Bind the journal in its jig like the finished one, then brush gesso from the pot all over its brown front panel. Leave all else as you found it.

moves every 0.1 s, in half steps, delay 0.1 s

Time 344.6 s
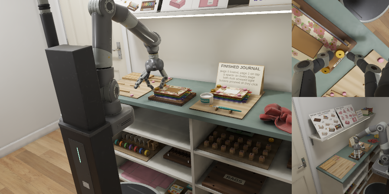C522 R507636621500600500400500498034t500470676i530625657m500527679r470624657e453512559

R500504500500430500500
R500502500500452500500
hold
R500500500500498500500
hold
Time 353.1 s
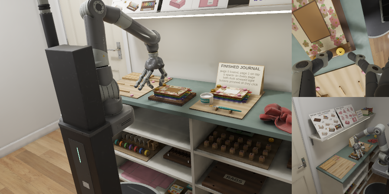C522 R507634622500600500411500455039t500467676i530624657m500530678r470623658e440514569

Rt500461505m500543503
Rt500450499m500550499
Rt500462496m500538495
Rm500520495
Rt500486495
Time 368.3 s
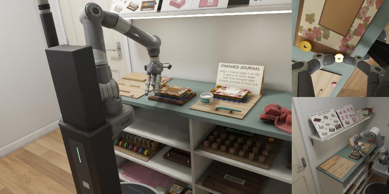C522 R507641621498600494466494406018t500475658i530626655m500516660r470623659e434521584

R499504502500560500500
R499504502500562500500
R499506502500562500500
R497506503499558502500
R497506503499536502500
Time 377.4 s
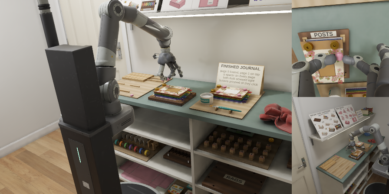C522 R527632636501600500568499573013t500478658i530600674m500515660r470600673e461519577

R506522489499492502500
R501516496500498500500
R501508498
hold
hold
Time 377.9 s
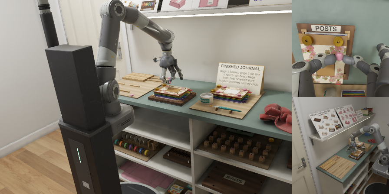C522 R528636633500600500563500578013t500478658i530600674m500515660r470600673e463519576

hold
hold
R500510500
R500518500
R500516500
R500512500
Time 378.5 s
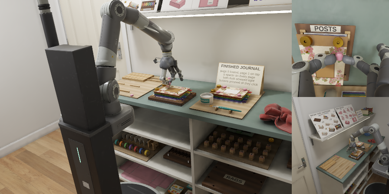C522 R528638633500600500563500578013t500478658i530600674m500515660r470600673e463519577

R501510498
R500510500
R500506500
hold
hold
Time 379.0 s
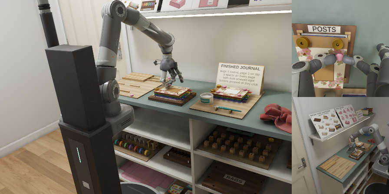C522 R528640633500600500563500578013t500478658i530600674m500515660r470600673e464520578

R500500500t500503498m500496498
Rt500501500m500499500
R500498500t500499500m500501500
R500496500t500497500m500502500
R500490500t500496500m500504500
R503484503t500493500i500511494m500510500r500511494e491500501
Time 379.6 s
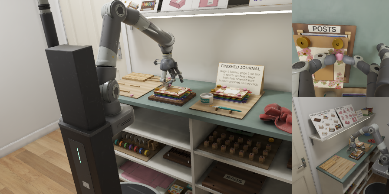C522 R528640633500600500563500578015t500478658i530600674m500516660r470600673e464520578

R515486518t500495500i500516490r500515491
R524492529t500497500i500516489r500516489
R520502522i500513490r500514490
R506508506i500510492r500510493
R500512500r500506495
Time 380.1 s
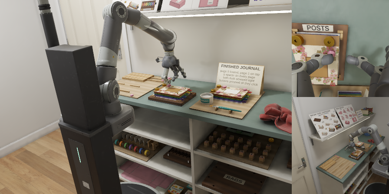C522 R532638638500600500563500578030t500472658i530618662m500525660r470618662e465522582

R500514500
R500514500t500501500r500503497
R500518500i500501499
R502520501
R501520503
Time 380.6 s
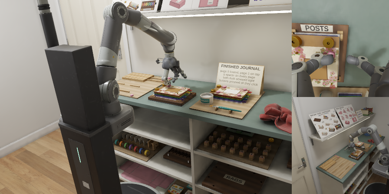C522 R532640637500600500563500578030t500472656i530624657m500525660r470622660e465523583

R503520503t500500503
Rt500500504
hold
Rt500500505
R501516503t500499506m500501500
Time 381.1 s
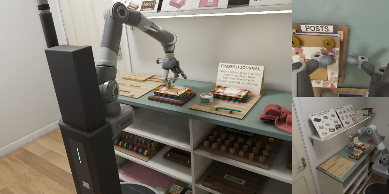C522 R532640637499600499563501578030t500472655i530625657m500525660r470622659e466523583

R501496503
R501478503t500498506
R501468503
R498466506501504498500t500500499
R495482526501518498500t500501497
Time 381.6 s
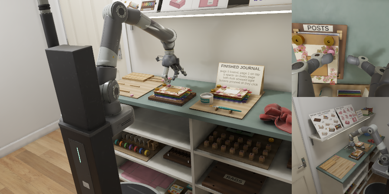C522 R532636638500600500563500578033t500470661i530625657m500526660r470622659e465522581

R492496548500532500500t500501497
R488502570500546500500t500500498
R484500588501556498500
R481500597501562498500
R480500599501564498500
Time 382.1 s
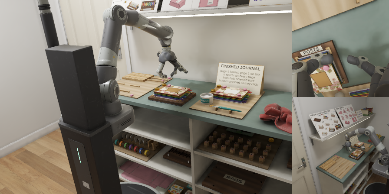C522 R528633656501600499589500546032t500471658i530625657m500526660r470623659e463526590

R482502600503564499500
R483500598503564499500
R484502596503564499500
R482504593503560499500
R485510580503552499500
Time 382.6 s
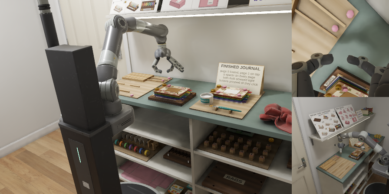C522 R523634683501600499599498485032t500471658i530625657m500526660r470623659e460540609

R488516564503542499500
R494524540502528501500
R497532522502514501500
R499534510503506499500
R499532502
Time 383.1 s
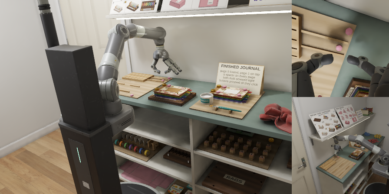C522 R521640696501600499590498457032t500471658i530625657m500526660r470623659e461553619

R500524500
R500512500
hold
hold
hold
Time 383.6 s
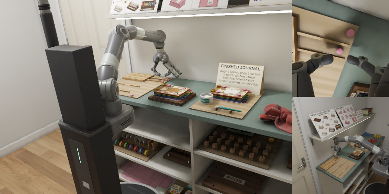C522 R521644696502600500590498457032t500471658i530625657m500526660r470623659e460554620

hold
R500522500
R500542500e497518514
R502542501
R500528500500500500500
R501512498
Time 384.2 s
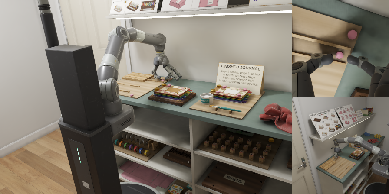C522 R521651696502600499590498457032t500471658i530625657m500526660r470623659e460557622

R501504498
hold
hold
Rt500504500m500495500r500502498
Rt500505500
Rm500495500
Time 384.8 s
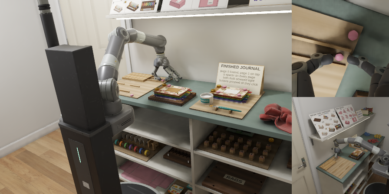C522 R521653696502600499590498457030t500472658i530625657m500525660r470622659e460557622

Rt500504500m500495500
Rm500495500
Rt500503500m500495500
Rt500504500m500495500
Rt500504500m500495500
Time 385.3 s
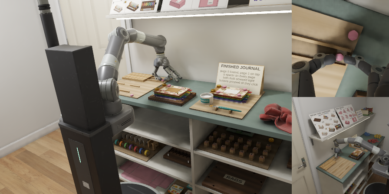C522 R521653696502600499590498457017t500477658i530625657m500517660r470622660e460557622

Rt500500499m500499499
Rt500501498i500498502m500496497r500502498
Rt500502497i500493506m500495496r500498502
Ri500493506m500495498r500495504
Rt500504498i500492506r500494505
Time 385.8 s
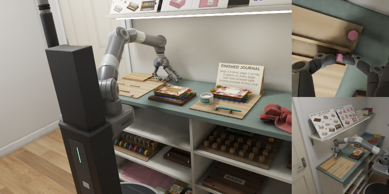C522 R521653696502600499590498457014t500478658i530621660m500515660r470620662e460557622

Rt500504499i500492506r500494504
Ri500492506r500497502
R500498500i500492505r500498501
R500492500i500492505r500495503
R500484500
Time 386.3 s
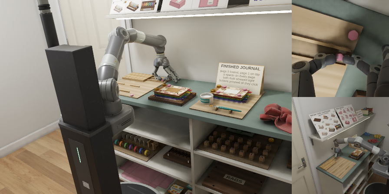C522 R521653696502600499590498457013t500479658i530608669m500515660r470611668e460557622

R501474498i500493504r500494504
R500466494r500494503
R501462479500498500500
R502458458499496502500
R503456429499494502500r500497501
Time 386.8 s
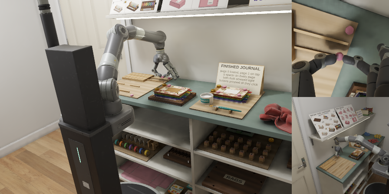C522 R521644693502600500591498458013t500479658i530601674m500515660r470603672e459553620

R505458406500492500500
R506462396500490500500
R509466395497490501500
R515472395497490501500
R520476395497490501500
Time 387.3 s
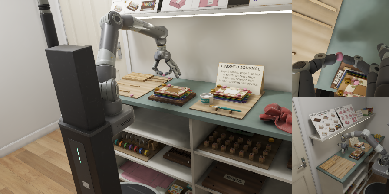C522 R523634667501600500594499465013t500479658i530601674m500515660r470600673e455534603

R527484393497490501500
R533492393497490501500
R541498394498490499500
R548502398500490500500
R551506408499490502500
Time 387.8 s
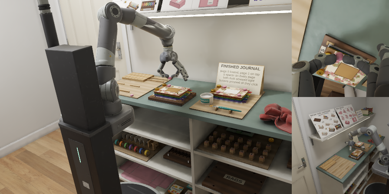C522 R532631637501600500597499475013t500479658i530601674m500515660r470600673e457522586

R553512419497492501500e523498489
R558516429498492499500e527506503
R561516441498492499500
R550514454500494500500
R534510469
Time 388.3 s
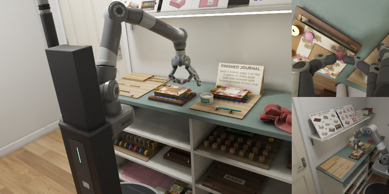C522 R548634617500600500599500483013t500479658i530601674m500515660r470600673e465522582

R519504483
R509502493
hold
R500500500498498499500
hold
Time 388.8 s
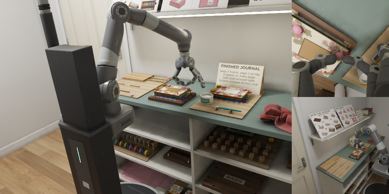C522 R552636613500600500599500484013t500479658i530601674m500515660r470600673e468523582

hold
R500510500
R500518500
R500518500
R498514499
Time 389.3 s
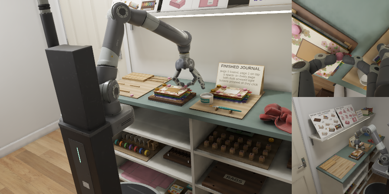C522 R552638614500600500599500485013t500479658i530601674m500515660r470600673e469524583

R498512499
R500510500
hold
hold
hold
Rt500501499m500497498
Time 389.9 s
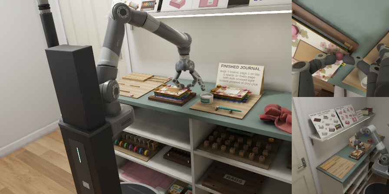C522 R552640613500600500599500485013t500478658i530601674m500515660r470600673e469524584

R500500500t500500501m500499500
Rt500498500m500502500
R500498500t500497500m500503500
R500490500t500495500m500505500
R503482499t500493500i500509495m500509500r500509495
R522484497t500496499i500516490m500508500r500517490
R540492495i500516489r500518488
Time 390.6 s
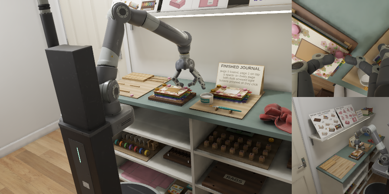C522 R552638613500600500599500485026t500473658i530605671m500522660r470605671e469524583

R531504496i500514490r500514490
R511508499i500509492r500509493
R500510500i500506495r500506496
R500512500t500500501
R500514500i500502498r500501499
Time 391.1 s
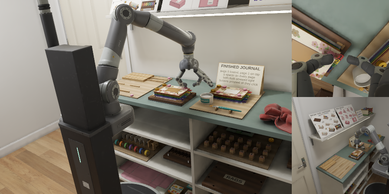C522 R557639613500600500599500485031t500472657i530623658m500526660r470624657e473526586

R500516500
R501520498r500502498
R501522498t500499503r500503497
Rt500499504
Rt500498505r500504496
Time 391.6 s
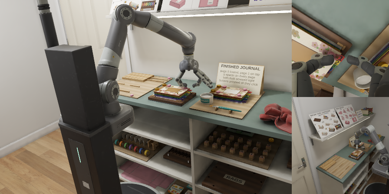C522 R557640613499600500599501485029t500473655i530624657m500526660r470622660e474527586

Rt500498506
hold
R503516499t500496507m500501500
R503498499
R503478499t500495507
R498468499
R491468501499502497500t500499499
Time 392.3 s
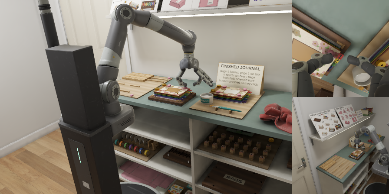C522 R557637613500600500599500485033t500470662i530624657m500526660r470622659e473526585

R472482507498506499500t500501496
R450494516500512500500t500502496
R421498521500520500500
R400500525498526499500
R390500530498528499500
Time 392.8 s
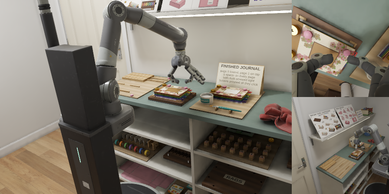C522 R543633616500600499596500473032t500471658i530624657m500527660r470622659e464521581

R388500531500528500500
R388500531500528500500
R388500531500530500500
R388500531499530502500
R386500528499530502500
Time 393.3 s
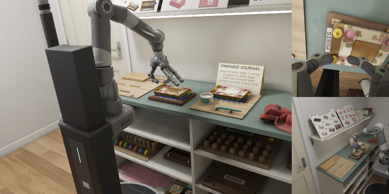C522 R512633625502600499585498447032t500471658i530624657m500527660r470622659e450514568

R386500528499530502500
R388502531499528502500
R390504532500528500500
R395506529500528500500
R411510524501524503500
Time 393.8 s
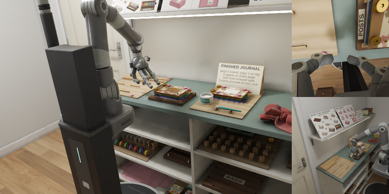C522 R481634633502600498567498426032t500471658i530624657m500527660r470622659e445512559

R430516518501518503500
R454524511500512500500
R474530508500506500500e479506523
R490532503e480506527
R497532501
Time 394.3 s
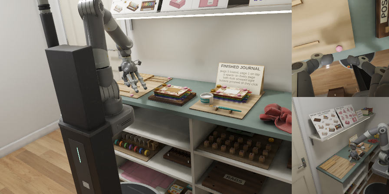C522 R466640637502600498557498418032t500471658i530624657m500527660r470622659e440513561

R501524498
R501512498
hold
R500500500
hold
hold
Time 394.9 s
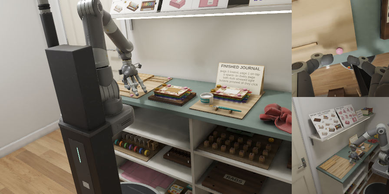C522 R466644637501600498557498418032t500471658i530624657m500527660r470622659e438513565

R502522501
R502542501
R500540500
R501526498
R501514496
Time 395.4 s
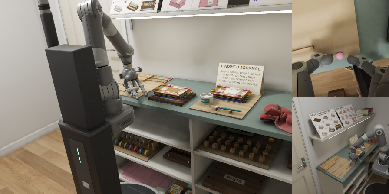C522 R466652637501600498557498418032t500471658i530624657m500527660r470622659e436515571

hold
R500500500
hold
Rt500504500m500496500r500503497
R500500500500502500500m500495500
Rt500504500m500495500
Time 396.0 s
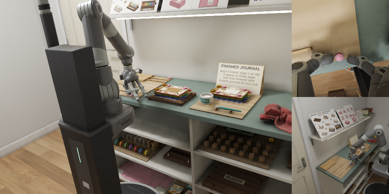C522 R466653637501600498557498418029t500473658i530624657m500525660r470622660e436516572

Rt500504500m500495500r500503497
Rm500495500
Rt500503500m500495500
Rt500504499m500495500
Rt500504499m500495500
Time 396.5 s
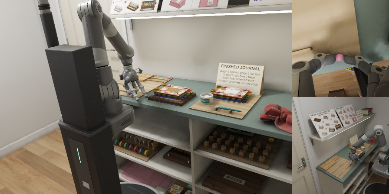C522 R466653637501600498556498417017t500477659i530624657m500517660r470621661e436516572

Rt500504500m500495500
Rt500500499i500499501m500497498r500503497
Rt500502498i500496504m500495497r500499500
Ri500493506r500496503
Rt500504498i500492506m500495497r500496504
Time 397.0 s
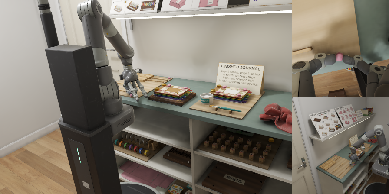C522 R466653637501600498556498417014t500478658i530622659m500515660r470617664e436516572

R500500500i500492506m500495498r500497502
Ri500492506r500498501
Ri500492505r500496503
Ri500492505r500494504
R500500500i500492505r500495503
